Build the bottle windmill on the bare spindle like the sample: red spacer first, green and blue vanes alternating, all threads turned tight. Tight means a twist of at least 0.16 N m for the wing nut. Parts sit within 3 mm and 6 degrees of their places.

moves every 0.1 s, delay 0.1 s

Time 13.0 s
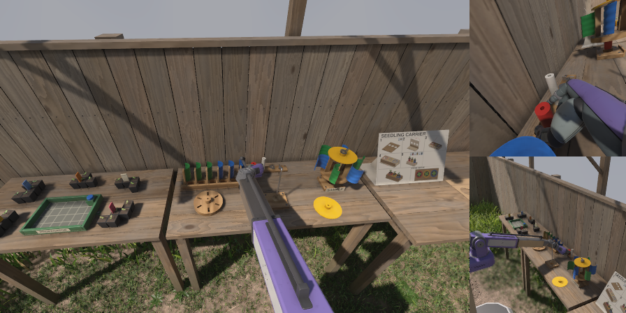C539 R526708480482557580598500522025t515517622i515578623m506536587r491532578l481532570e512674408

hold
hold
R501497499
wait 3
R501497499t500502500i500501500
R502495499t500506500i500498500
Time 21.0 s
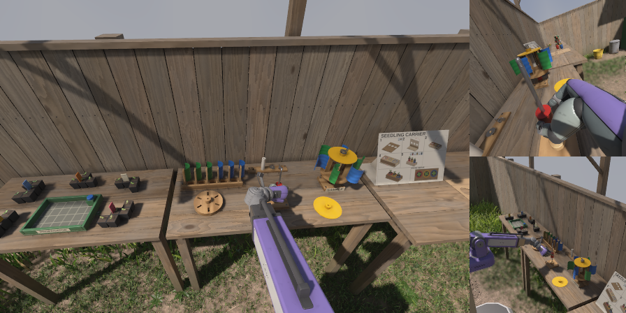C539 R552689420515557581598499483009t515526622i515565623m507533570r492528564l483531556e520656358

R501520499
R501514499
R501509499
R500507499
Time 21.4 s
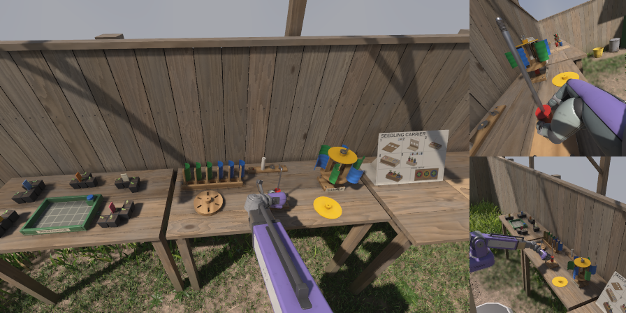C539 R552699420515557581598499483009t515526622i515565623m507533570r492528564l483531556e520665359

hold
hold
R501499500
hold
hold
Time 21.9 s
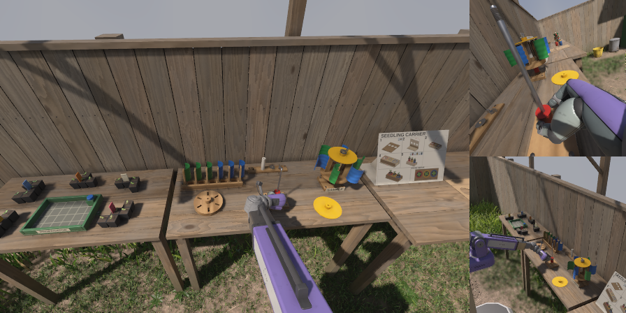C539 R551701420515557581598499483009t515526622i515565623m507533570r492528564l483531556e520666359

hold
Rt501512497i501492499r500500499
Rt500504499i500497500
Rt500499500i500501500r499500500l499500500
Rr499500500l499500500
Rt500499500i500501500r500500499l501500500
Rr501500500l501500500
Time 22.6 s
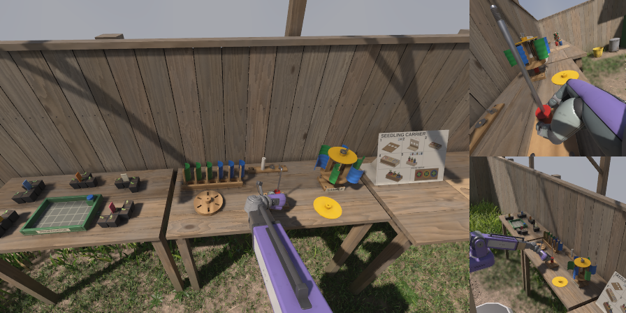C539 R551701420515557581598499483012t515523622i515567623m507533570r492528564l483531556e520666359

Rt501497500i500503500
Rt500494499i500508500m500500504r500500503l500500502
Rt500493500i500509500m500501506r499499505l500500509
Rt500496500m499502511r499501509l500499509
Rt500499500m499501506r499501506l499501507
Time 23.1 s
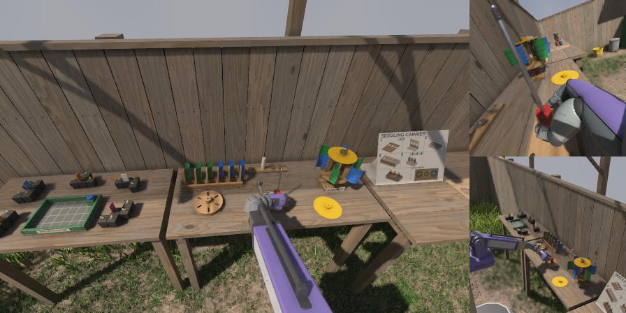C539 R551701420515557581598499483020t515519622i515574623m507533573r492528567l483531558e520666359

Rt500501500m500500507r500501504l500500504
Rm500502507r500501503
Rr500501503l500501502
Rm500501503l500501502
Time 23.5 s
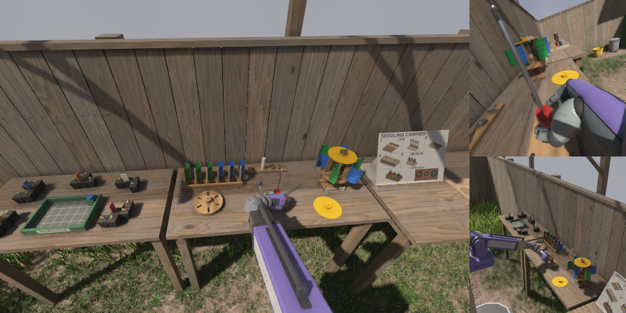C539 R551701420515557581598499483023t515518622i515577623m507534582r492529574l483531565e520666359

Rm500501502r499502503l500501505
hold
Rl500501502
Rl500501502
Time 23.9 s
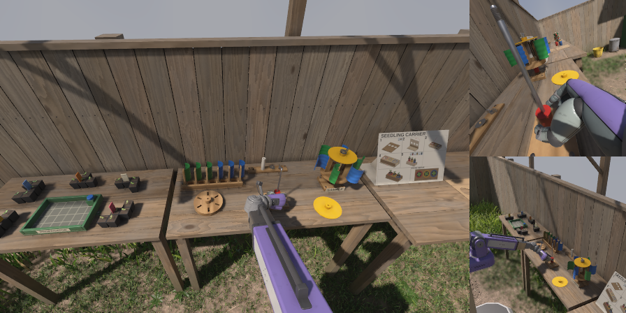C539 R551701420515557581598499483023t515518622i515577623m507536587r491532579l482532570e520666359

hold
R500500500l500500501
hold
hold
R501500499
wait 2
R499493490t500499500i500501500
R497486481
R495483477
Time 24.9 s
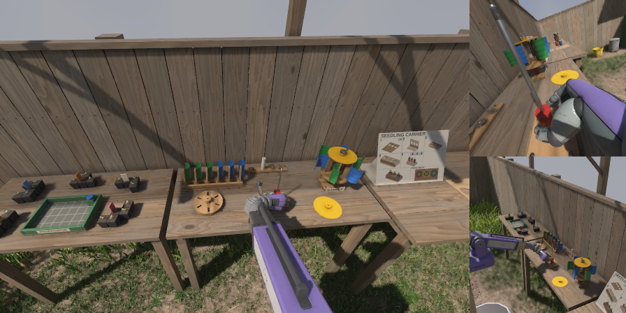C539 R551700418515557581598499483024t515518622i515577623m507536587r491532579l482532570e519664356

R493485480498499500500
R482489486495497499500
R468493492491495499500
R456495495489493499500
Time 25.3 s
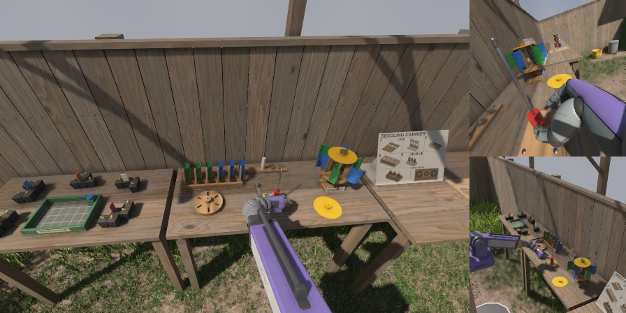C539 R547695411513560579599498484024t515518622i515578623m507536587r491532579l482532570e517659350

R449497496489491499500
R446498497490491499500
R445499498491491500500
R445500498493492501500
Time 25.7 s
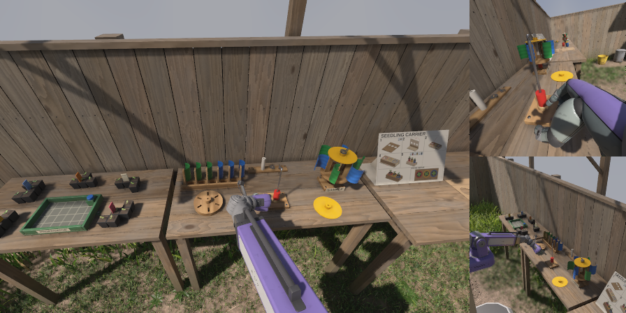C539 R527694409507571571600495495024t515517622i515578623m507536587r491532579l482532570e504655349

R445500498494492501500
R445501498495492501500
R444502499496492502500
R445503499498493502500
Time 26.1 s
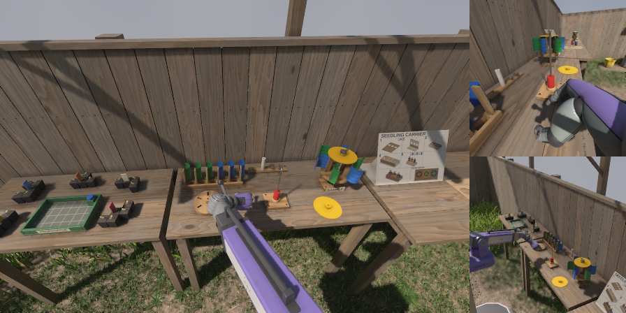C539 R505694408499577564600496506025t515517622i515578623m507536587r491532579l482532570e489653349

R445503500499493502500
R445504500500493502500
R447504500500494503500
R455504499501495502500
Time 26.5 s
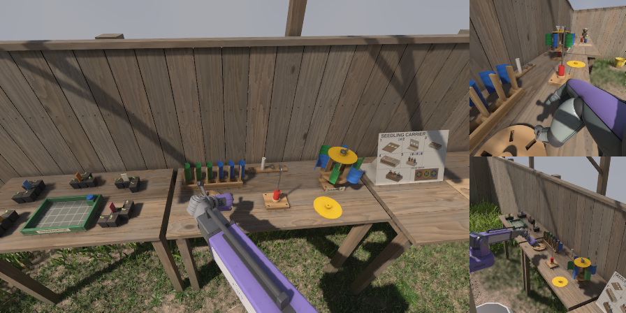C539 R479696408491578562599498517025t515517622i515578623m507536587r491532579l482532570e469654349

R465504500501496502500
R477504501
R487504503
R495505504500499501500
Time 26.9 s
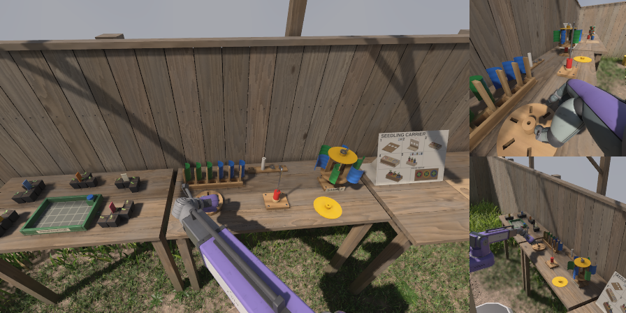C539 R466698408487577563598500520025t515517622i515578623m507536587r491532579l482532570e462655349

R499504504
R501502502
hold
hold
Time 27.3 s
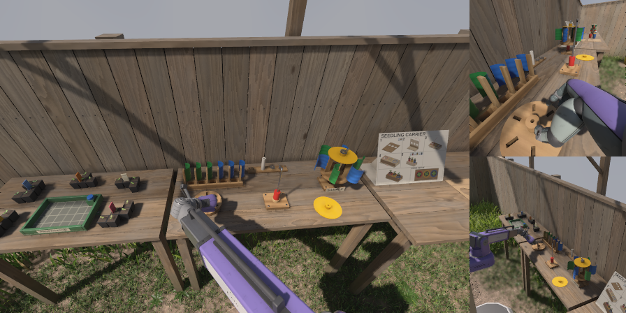C539 R465700409486577562598500521025t515517622i515578623m507536587r491532579l482532570e460657350

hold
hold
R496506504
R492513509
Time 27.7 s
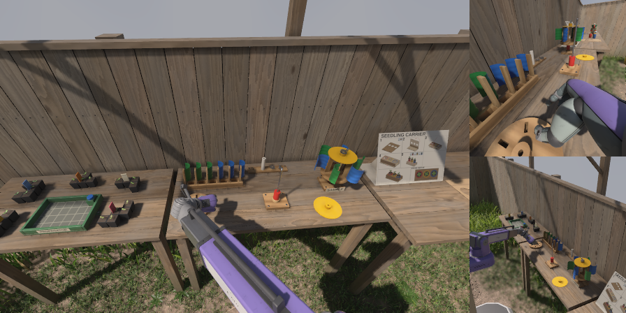C539 R465700410486577562598500521025t515517622i515578623m507536587r491532579l482532570e460657351

R491517512
R493516511501500500500
R496512509
R498508507
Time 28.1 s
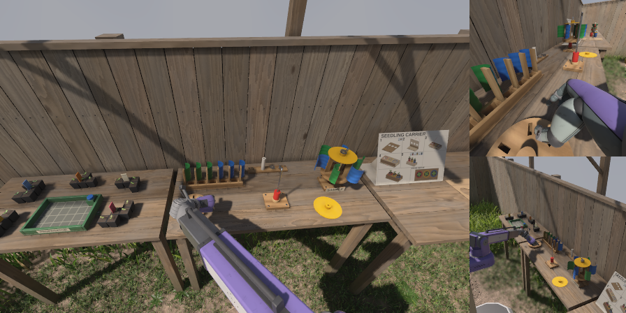C539 R461706414486577563598500521025t515517622i515578623m507536587r491532579l482532570e457662355

R500505505
R500504503
R501502502
hold
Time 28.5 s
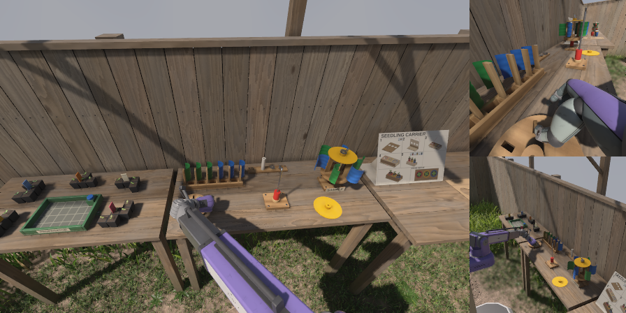C539 R460709416486576563598500521025t515517622i515578623m507536587r491532579l482532570e456665357

hold
R501499499
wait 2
R502491493
R503482486
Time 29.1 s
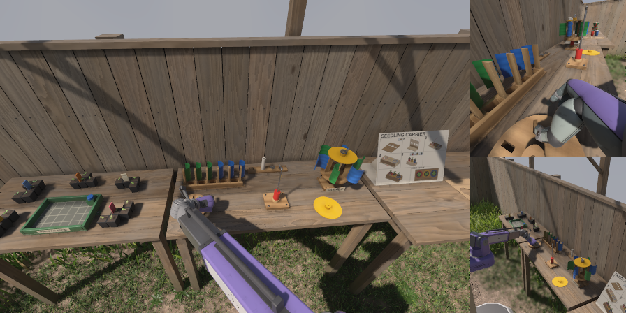C539 R461709416486576563598500521025t515517622i515578623m507536587r491532579l482532570e456665356

R502479483
R497481484
R485483482
R474485480
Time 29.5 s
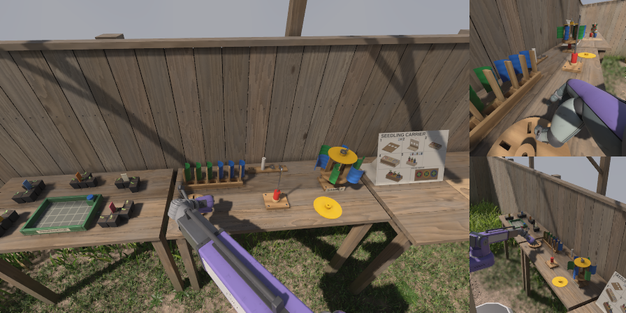C539 R460702411486576563598500521025t515517622i515578623m507536587r491532579l482532570e456659352

R469489480
R472493483
R481498490
R489502497499499500500
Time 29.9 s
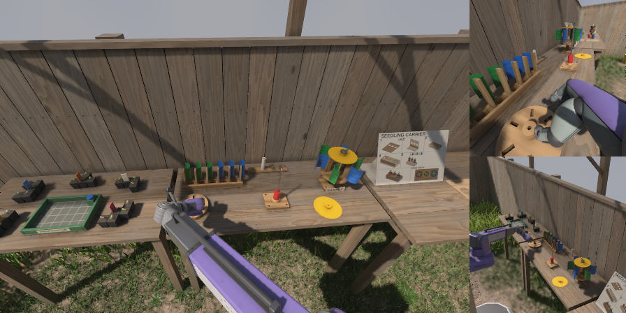C539 R449698403486576563598500521025t515517622i515578623m507536587r491532579l482532570e447656346

R496504501
R499504502
R500503502
hold
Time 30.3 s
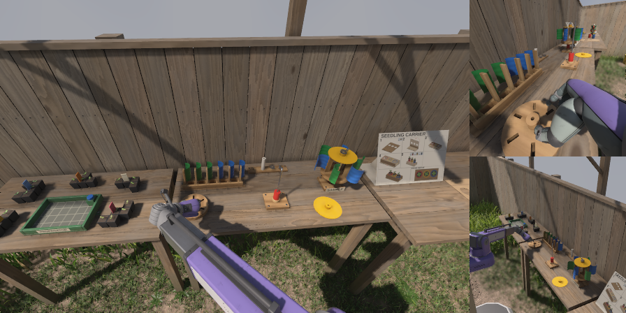C539 R446699403486577562598500522025t515517622i515578623m507536587r491532579l482532570e444657345

R501499500
hold
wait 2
R500506506
R499514512
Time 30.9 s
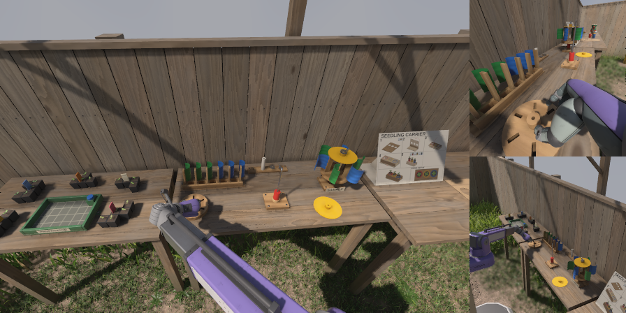C539 R446700403486577562598500522025t515517622i515578623m507536587r491532579l482532570e444657346

R498517514
R498515513
R499511510
R499508507
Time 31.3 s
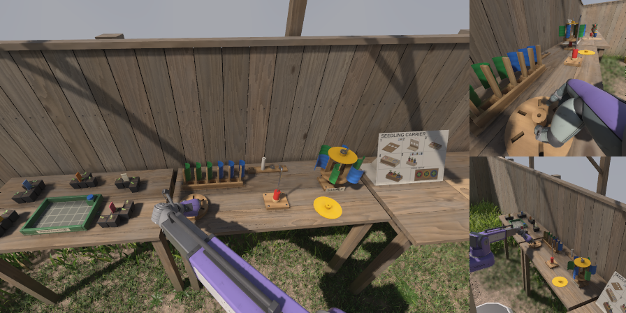C539 R445706408486577562598500522025t515517622i515578623m507536587r491532579l482532570e443662351

R500505505
R500504503
hold
hold
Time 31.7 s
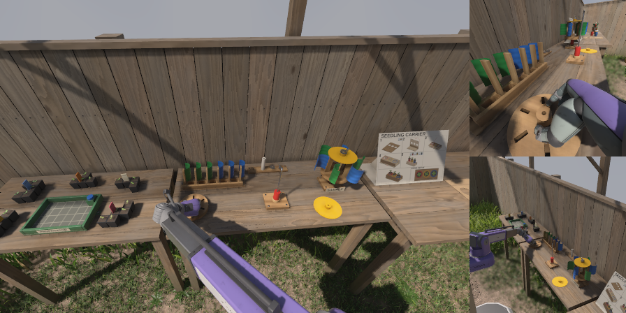C539 R445709411486577562598500522025t515517622i515578623m507536587r491532579l482532570e442665353

R501499500
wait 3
Rt500503500i500496500
Rt500507500i500492500
Rt500510500i500489500
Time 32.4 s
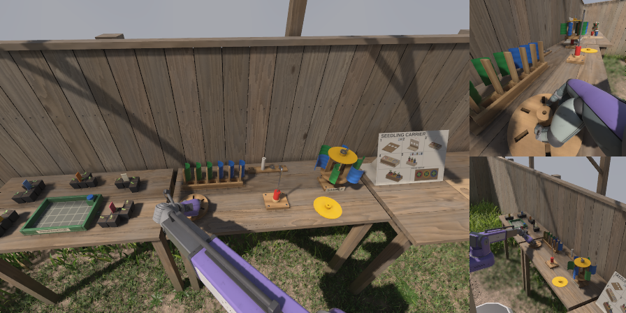C539 R445709411486577562598500522021t515520622i515574623m507536587r491532579l482532570e442665353

Rt500511500i500490500
hold
Rt500504498m500500499r500499498
Rt501512495i502488497m500498496r501499496l501499497
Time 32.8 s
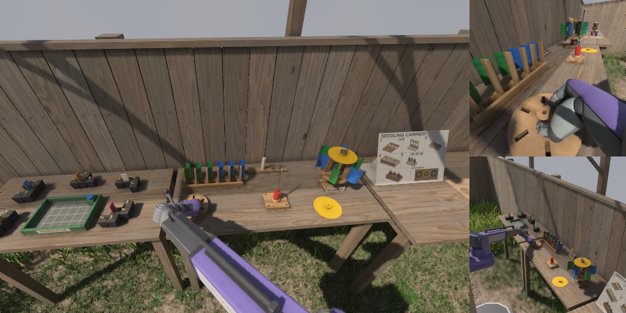C539 R445709411486577562598500522012t515525623i515568623m507536587r491532579l482532570e442665353

Rt502519493i503480495
Ri503481495m500498496r500499496l502499496
Rt502521493i503480495m500498496r500499496l502500496
Rm500498496r500499496l502500496
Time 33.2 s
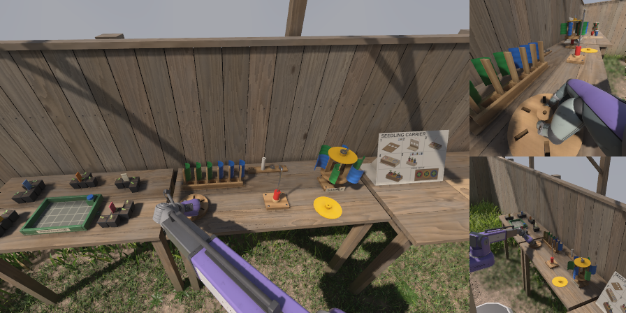C539 R445709411486577562598500522009t515526621i516566623m507534583r492531575l483531566e442666353

Rm500499496r500499496l501499496
Rm500499496r500499496l500499496
Rm500499496r500499496l500499496
Rm500499496r500499496
R501498500m500499496r500499496l500500498
Rt503520493m500499496r500499496
hold
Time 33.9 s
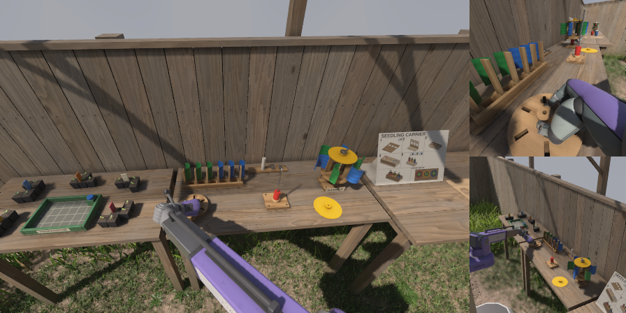C539 R445709411486577562598500522008t515526621i516566623m507532574r492528568l483530558e442665353

R501498499m500500497r500500496l500501499
hold
hold
R503490499501501500500m500501498r500501498
R506482500
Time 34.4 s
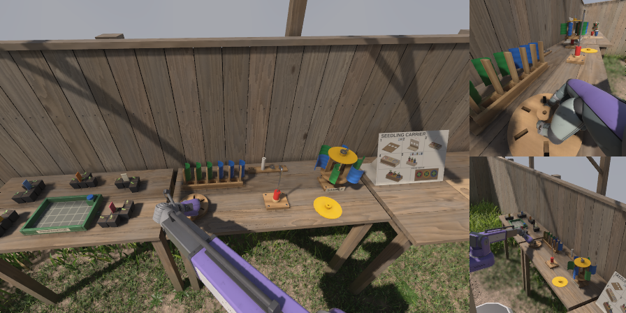C539 R445709411486577562598500522008t515526622i516566623m507532571r492528565l483531557e442665353

R516474501500502500500
R528469502500504500500
R538463503500506500500
R543460503500507500500
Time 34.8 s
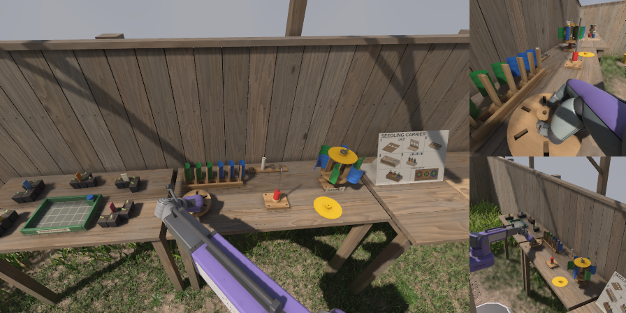C539 R451700412488577563598500519008t515526622i516566623m507532569r492529564l483531556e447658354

R545459504500507500500
R546459504501507500500
R546460504501507500500
R547461504501507500500
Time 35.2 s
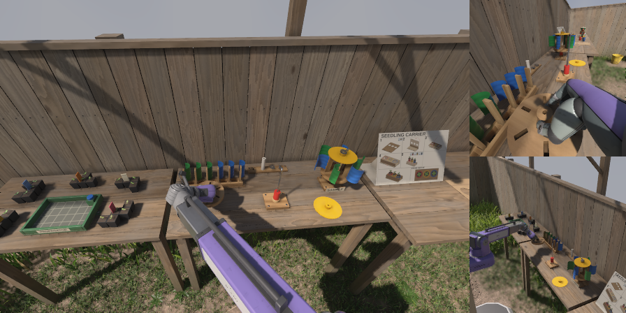C539 R468684413494577564600500510008t515526622i516566623m507532569r492529564l483531556e459644356

R548461504500507500500
R548462504500507500500
R548463504500507500500
R548464504501507499500
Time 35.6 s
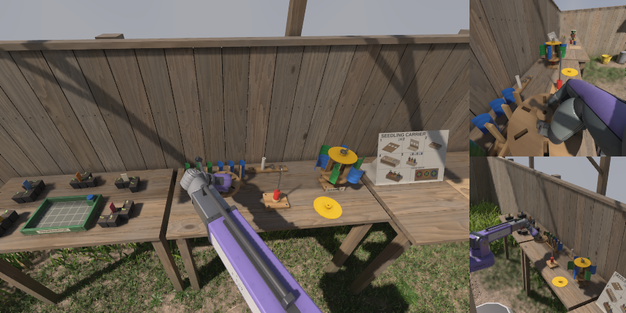C539 R489667415500577564600501499008t515526621i516566623m507532569r492529564l483531556e476628359

R550464504501507499500
R551465504501507499500
R552467504500507500500
R553468504500507500500
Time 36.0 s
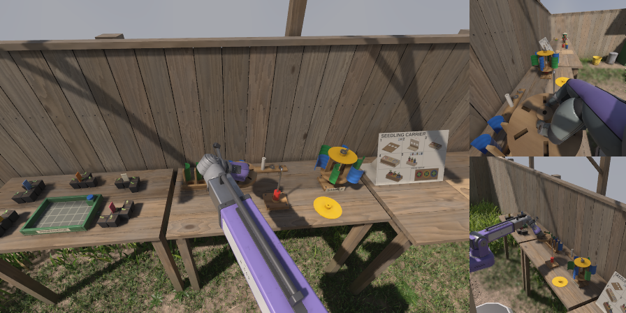C539 R506655417505577564600500491008t516526622i516566623m507532569r492529564l483531556e487620361

R553470504501507500500
R554472503501508499500
R556477503500508499500
R555482503500507500500
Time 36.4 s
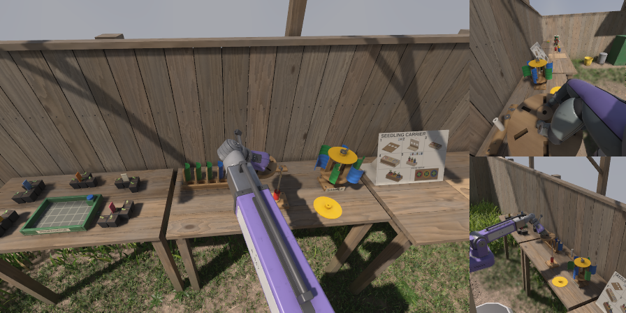C539 R528643419511577563598501482008t516526622i516566623m507532569r492529564l483531556e502610365

R550492503501506500500
R542502502501506499500
R527510501500505499500
R513513500
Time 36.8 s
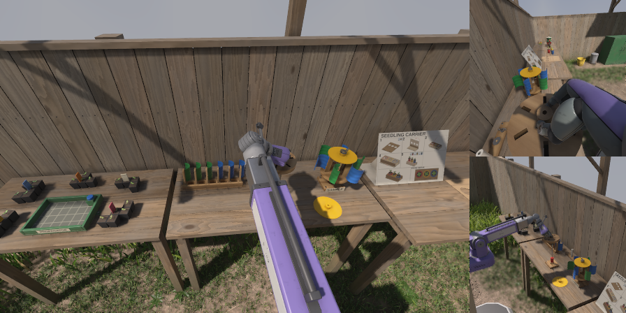C539 R550641420518577562596500472008t516526621i516566623m507532569r492529564l483531557e518608370

R504512499
R501508499
R500503499
hold
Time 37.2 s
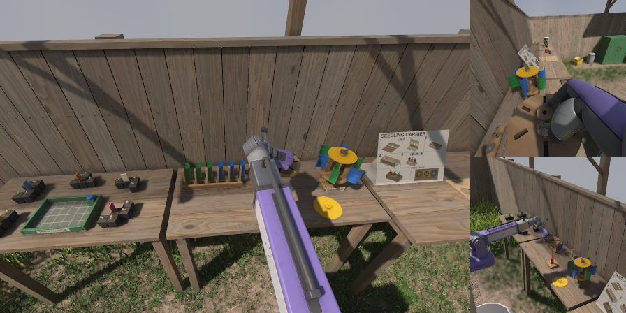C539 R551645420519577561596500471008t516526622i516566623m507532569r492529564l483531557e518612370

hold
hold
R501499499
hold
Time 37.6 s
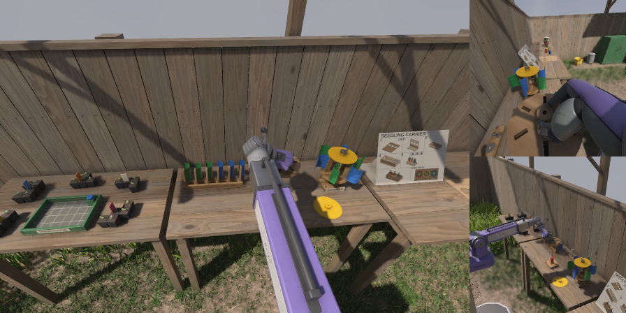C539 R551645420519577561596500471008t516526622i516566623m507532569r492529564l483531557e518612370

hold
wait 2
R500498498499500500500
R500499498498500500500
R500501499
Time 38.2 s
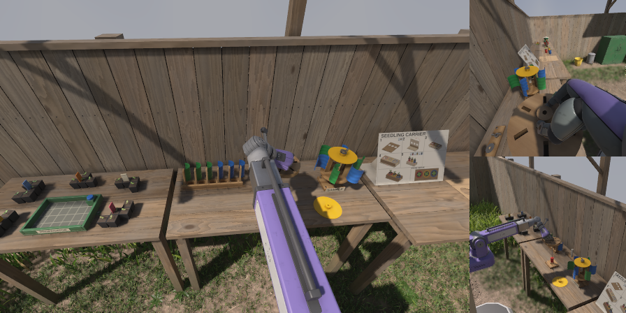C539 R551645420519577561596500471008t516526622i516566623m507532569r492529564l483531557e518612370

R501503499
R501504499
R501504499
R501504499
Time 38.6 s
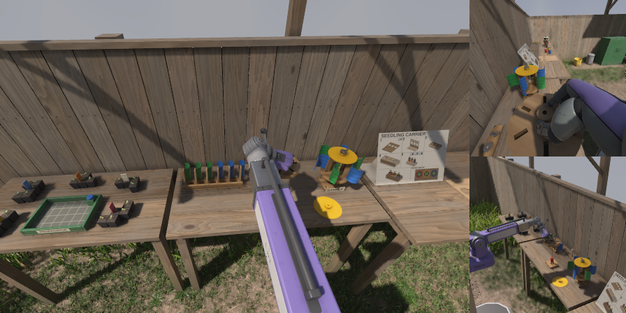C539 R551647420519578560596499471008t516526622i516566623m507532569r492529564l483531557e518612370

R501504499
R501505499
R500504499
hold
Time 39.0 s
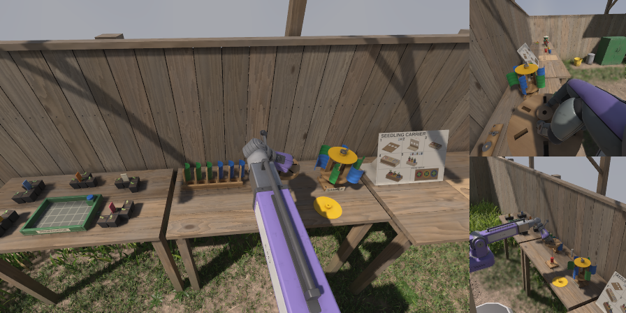C539 R551649420519578560596499471008t516526622i516566623m507532569r492529564l483531557e518615370

hold
R501499499
hold
hold
hold
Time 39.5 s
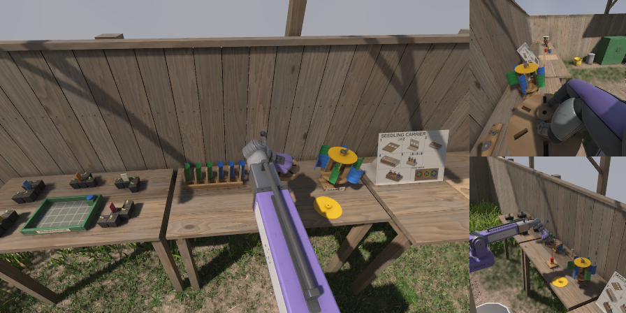C539 R551650420519578560596499471008t516526622i516566623m507532569r492529564l483531557e518615370

R501512499t503520494r500500498
R501527499
R501540499
R500544499
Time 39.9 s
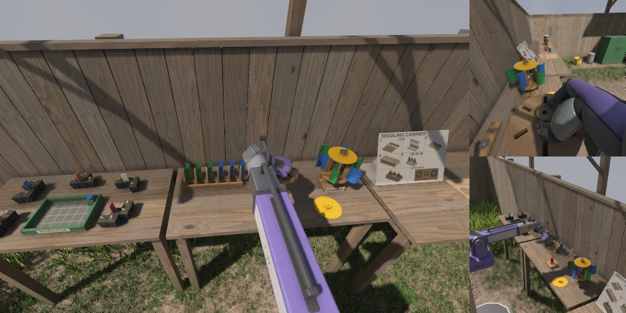C539 R551659420519578560596499471008t516526622i516566623m507532569r492529564l483531556e518623370

R500546499
R501546499
R501542499
R501537499
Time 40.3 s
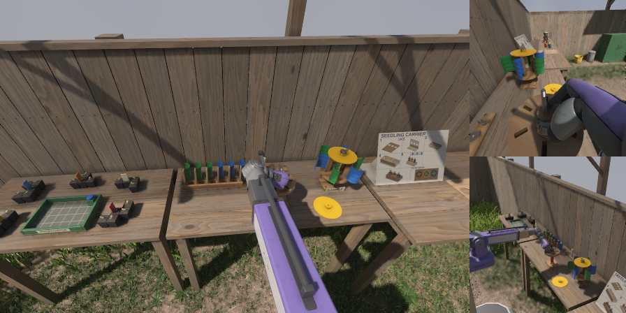C539 R551676420519578560596499471008t516526622i516566623m507532569r492529564l483531556e518635370

R500527499
R501518499
R500511499
R501507499
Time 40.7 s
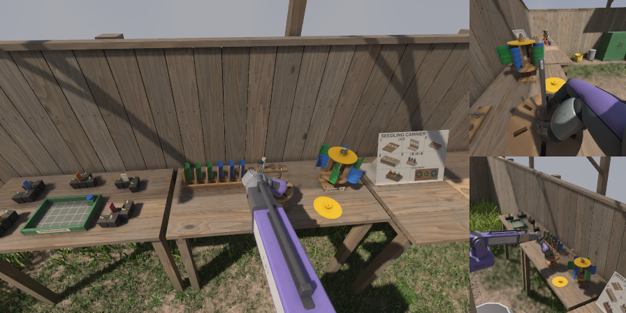C539 R551687420519578560596499471008t516527622i516566623m507532569r492529564l483531556e518645371

hold
R501500499
hold
hold
hold
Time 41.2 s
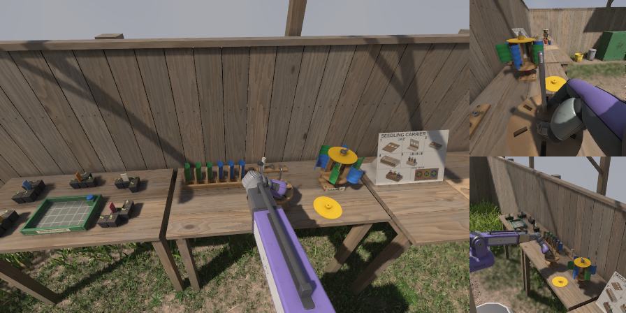C539 R551688420519578560596499471008t516526622i516566623m507532569r492529564l483531556e518647371

Rt502515495i502485496
Rt500505499i500495499r500500499
Rt500499500i500501500r499500500
Rr499500500
Rt500499500i500501500r500500499
Ri500501500r500500499
Rt500497500i500503500
Rt500493499i500507500m500500504r500500503l500500504
